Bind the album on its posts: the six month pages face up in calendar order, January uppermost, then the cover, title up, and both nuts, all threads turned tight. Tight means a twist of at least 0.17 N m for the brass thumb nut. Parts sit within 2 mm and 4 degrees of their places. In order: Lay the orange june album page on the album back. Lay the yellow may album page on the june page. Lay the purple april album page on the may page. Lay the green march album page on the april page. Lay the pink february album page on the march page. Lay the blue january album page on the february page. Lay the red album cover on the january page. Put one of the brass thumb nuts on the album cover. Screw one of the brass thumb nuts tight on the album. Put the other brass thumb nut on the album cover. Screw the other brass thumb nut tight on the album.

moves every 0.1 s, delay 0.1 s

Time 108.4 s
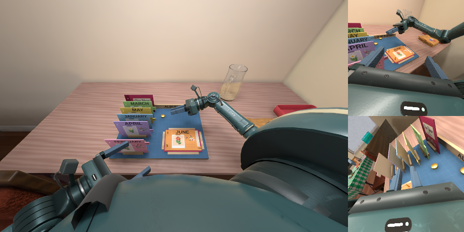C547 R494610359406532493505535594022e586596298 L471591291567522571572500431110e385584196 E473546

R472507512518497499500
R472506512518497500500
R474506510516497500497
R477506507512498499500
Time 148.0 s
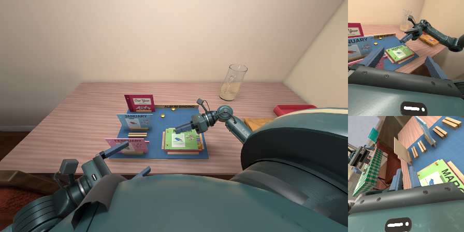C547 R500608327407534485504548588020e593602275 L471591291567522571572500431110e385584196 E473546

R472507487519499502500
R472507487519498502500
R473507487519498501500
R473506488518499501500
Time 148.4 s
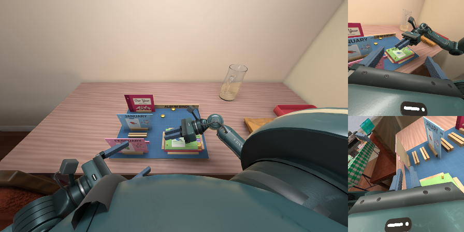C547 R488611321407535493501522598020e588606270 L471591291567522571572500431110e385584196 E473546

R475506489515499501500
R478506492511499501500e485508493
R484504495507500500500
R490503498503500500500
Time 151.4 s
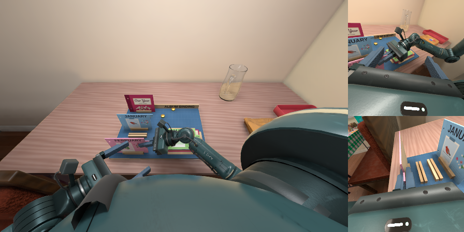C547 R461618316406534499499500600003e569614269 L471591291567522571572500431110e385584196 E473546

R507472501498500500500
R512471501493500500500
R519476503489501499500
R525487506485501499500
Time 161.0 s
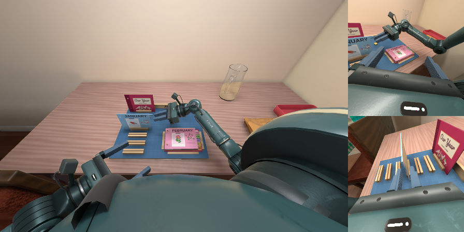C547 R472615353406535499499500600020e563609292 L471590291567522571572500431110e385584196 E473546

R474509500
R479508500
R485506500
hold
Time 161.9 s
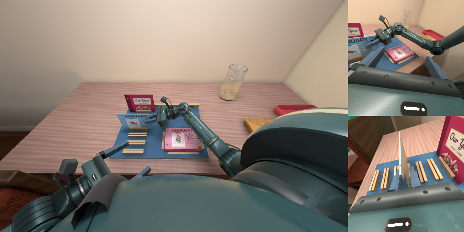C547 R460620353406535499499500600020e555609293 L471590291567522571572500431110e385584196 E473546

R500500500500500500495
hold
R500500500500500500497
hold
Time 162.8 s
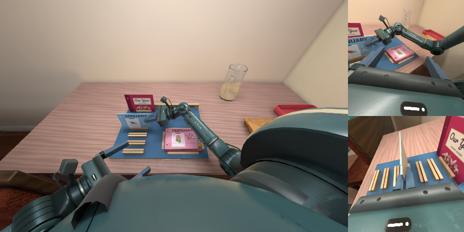C547 R460620353406535499499500600003e555609293 L471590291567522571572500431110e385584196 E473546

R504480500
R507474500498501500500e504497503
R513472499494501500500
R519476496489501500500
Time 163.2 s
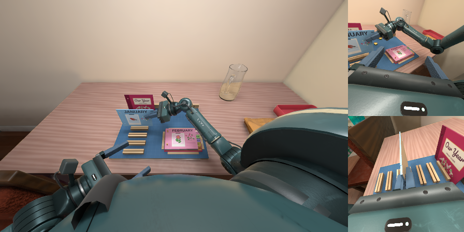C547 R464610352406535498500504600003e558608295 L471591291567522571572500431110e385584196 E473546

R525486494485501499500
R529497492482501499500
R531503491481501499500
R531505491481501499500
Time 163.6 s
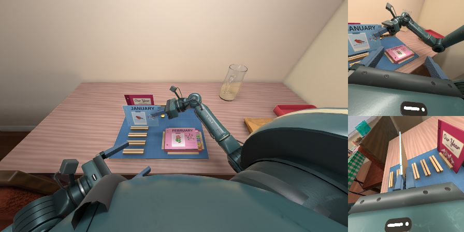C547 R474606350407535493502525597003e563608295 L471591291567522571572500431110e385584196 E473546

R532506491481501498500
R531506491481501499500e516499492
R531505491481501499500e515499491
R531505491481501498500e516498492
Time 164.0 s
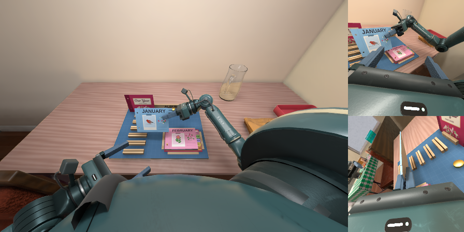C547 R487609346407534485504551586003e572607291 L471591291567522571572500431110e385584196 E473546

R532505492481501498500
R532506492481501499500
R531505491481501499500
R530505491481501499500
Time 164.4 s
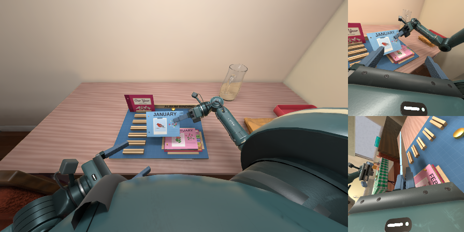C547 R501611343408531477507572569003e579606288 L471591291567522571572500431110e385584196 E473546

R528506492481501498500
R525507494481501498500
R519507495481501499500
R515507495481501499500
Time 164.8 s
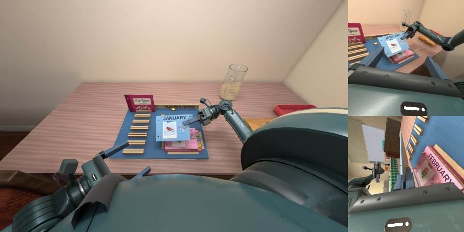C547 R513613339408525471511590542003e586603285 L471591291567522571572500431110e385584196 E473546

R513508496481501498500
R513508497481501498500
R513508497482501498500e501500498
R512508497483502499500
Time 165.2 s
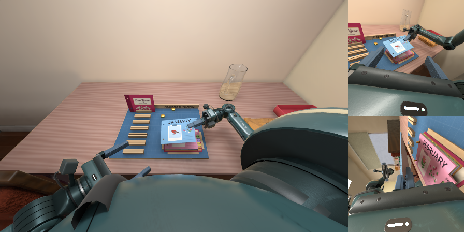C547 R518616338408519466513597519003e588602285 L471591291567522571572500431110e385584196 E473546

R509510497486501499500
R506511498490501499500
R503511499495500499500
R501510499498500500500
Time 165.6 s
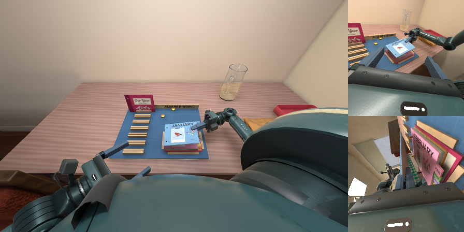C547 R522621337407514465515599500003e587603284 L471591291567522571572500431110e385584196 E473546

R500507500
R500504500
hold
hold
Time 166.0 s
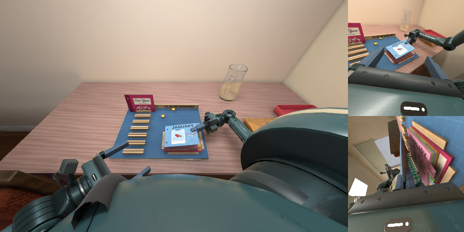C547 R522623337407514465515599500003e587603284 L471591291567522571572500431110e385584196 E473546

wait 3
R500501501
hold
R500502501
R500504500
R500505500
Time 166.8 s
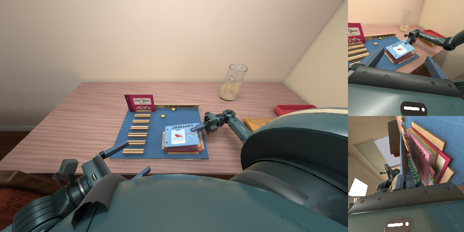C547 R522623337407514465515599500003e587603284 L471591291567522571572500431110e385584196 E473546

R500505500
R500505500
R500505500
R500504500
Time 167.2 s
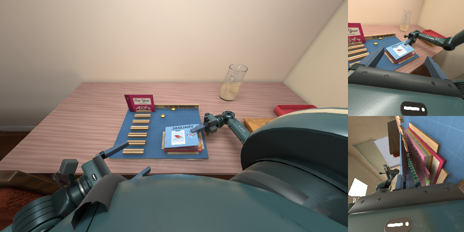C547 R522626337407514465515599500003e586603285 L471591291567522571572500431110e385584196 E473546

R500503500
hold
hold
hold
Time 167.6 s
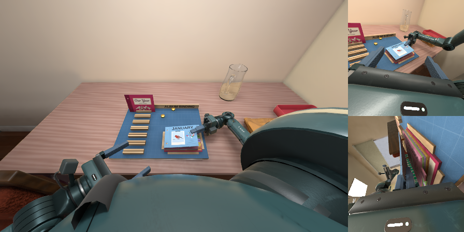C547 R522627337407514465515599500003e586603285 L471591291567522571572500431110e385584196 E473546

R500499500
R500498500
R500498501
R501498501
hold
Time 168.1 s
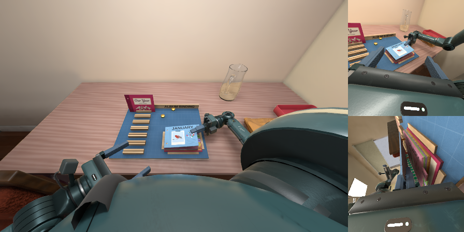C547 R522626337407514465515599500003e586603285 L471591291567522571572500431110e385584196 E473546

R501501500
R500503500
hold
hold
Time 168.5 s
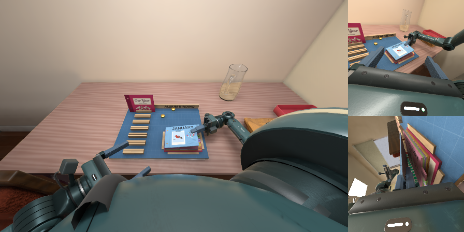C547 R522627337407514465515599500003e586603285 L471591291567522571572500431110e385584196 E473546

hold
R500500500500500500529
hold
hold
hold
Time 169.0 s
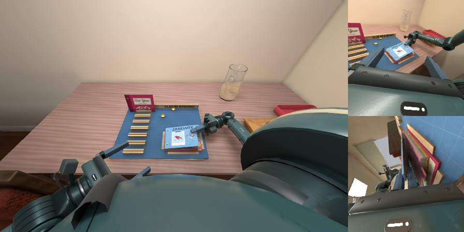C547 R522627337407514465515599500014e586603285 L471591291567522571572500431110e385584196 E473546

hold
hold
R502500501
R506500502
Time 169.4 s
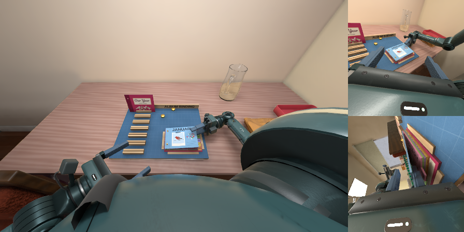C547 R522627337407514465515599500032e586603285 L471591291567522571572500431110e385584196 E473546

R512500505
R519500507
R524499509
R525497509502500500500
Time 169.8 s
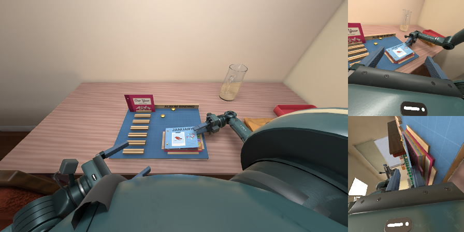C547 R527627339407514465515599500032e587602287 L471591291567522571572500431110e385584196 E473546

R520491509505500500500e512488508
R512484508509499501500e514488505
R501480508513499501492
R490478511517499501500
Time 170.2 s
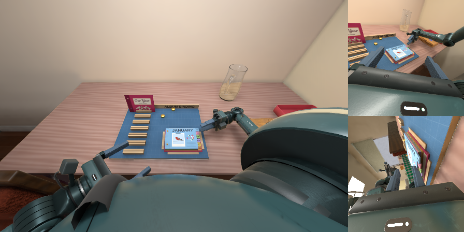C547 R535622343408517466514599509032e592597290 L471591291567522571572500431110e385584196 E473546

R482479515519498501500
R478482518519498501496
R476484519519499502500
R476485519519499502500
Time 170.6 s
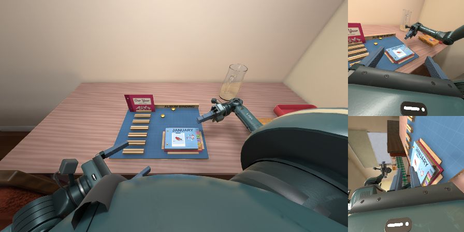C547 R529615349408523468512594533020e591596293 L471590291567522571572500431110e385584196 E473546

R476484519519499502500
R476484519519499501500
R475486519519499501500
R475489520519499502500
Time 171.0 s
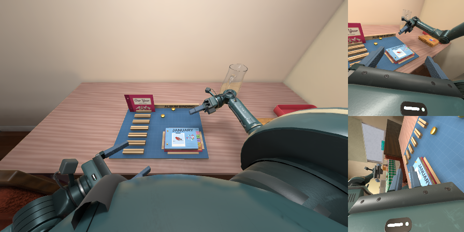C547 R518608357408529474509581558020e586596299 L471590291567522571572500431110e385584196 E473546

R474494522519499502500
R474500523519499502500
R473504524519499501500
R472506524519499501500e473500514
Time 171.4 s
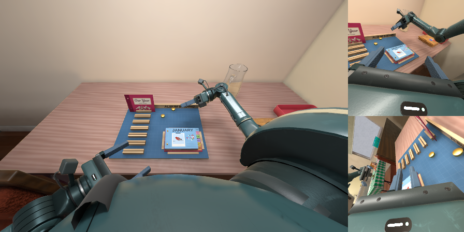C547 R507605366407533480505562578020e578595306 L471590291567522571572500431110e385584196 E473546

R472506525519499501500
R472507525519499502500
R472507525519499502500
R472506524519499501500
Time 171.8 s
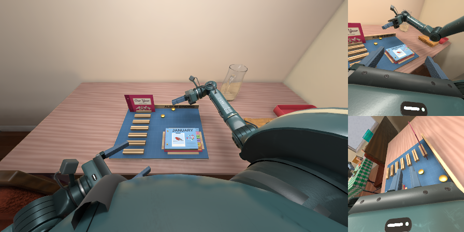C547 R494609378407535488502535594020e565594313 L471591291567522571572500431110e385584196 E473546

R472506524519500501500
R472506524518500501500
R475506520515499501500
R478505515512499501500
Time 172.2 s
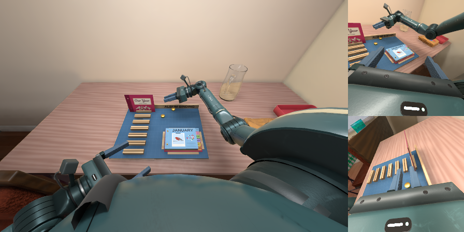C547 R483611386406535496500512599020e556592317 L471591291567522571572500431110e385584196 E473546

R483505509508500501500
R489503504
R496501502
R499500500
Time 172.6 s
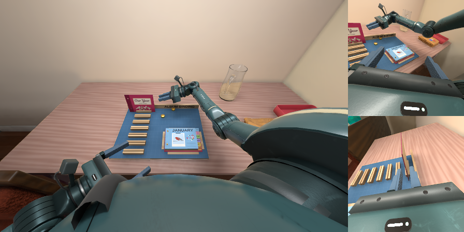C547 R476613391406534499499500600020e550589320 L471591291567522571572500431110e385584196 E473546

hold
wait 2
R496502500
R492503500
R484505499
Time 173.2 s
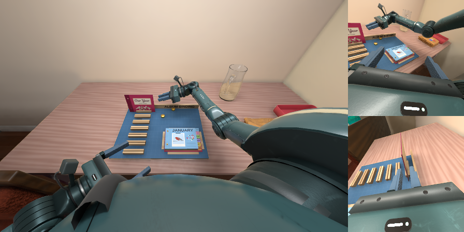C547 R475614391406534499499500600020e548589320 L471591291567522571572500431110e385584196 E473546

R479508499
R474510499
R474509500
R479507500
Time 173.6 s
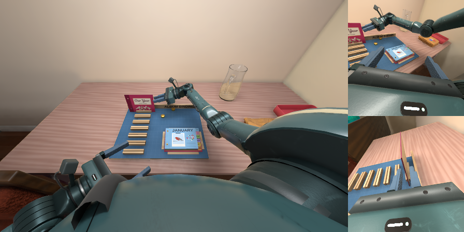C547 R467617390406534499499500600020e543587321 L471591291567522571572500431110e385584196 E473546

R485505500
R493503500
hold
R500500500
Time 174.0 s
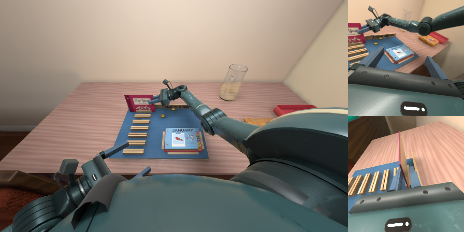C547 R460619390406534499499500600020e538585322 L471591291567522571572500431110e385584196 E473546

R500500500500500500492
hold
R500500500500500500492
hold
R500500500500500500493
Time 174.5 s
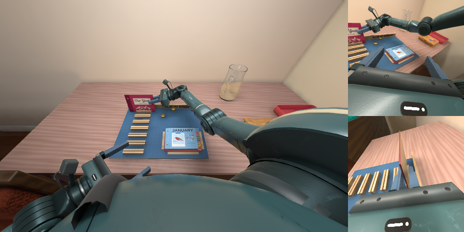C547 R460619390406534499499500600012e538585322 L471591291567522571572500431110e385584196 E473546

R500500500500500500495
R500500500500500500497
hold
R500500503501500500497
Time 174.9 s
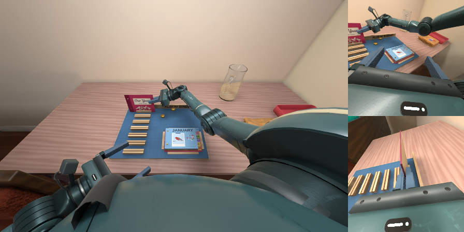C547 R461620391406534499500501600002e538586322 L471591292568522570571500430110e383584198 E473546

hold
hold
hold
R501495503
R502489503
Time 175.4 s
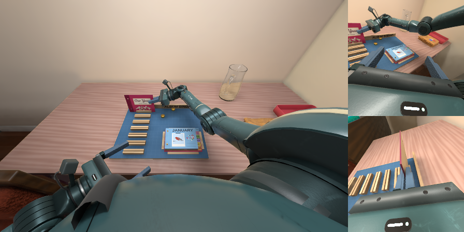C547 R461620391406534499500502600002e538586322 L471591292568522570571500430110e383584198 E473546

R505478503502501500500
R508471502500501500500e511505498
R514470498496501500500
R519476490490501499500
